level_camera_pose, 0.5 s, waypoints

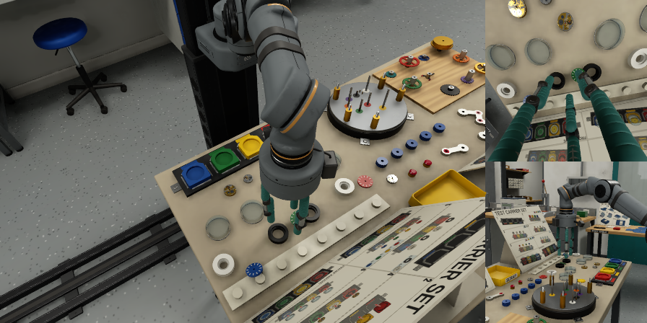R 45 566 318, 0 100 1, 48 -1 87, 51. Base. Camera 616, -6 77 64, 100 8 0
R511642330500600501548499587051 B500500500

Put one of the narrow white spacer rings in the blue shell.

B500430500
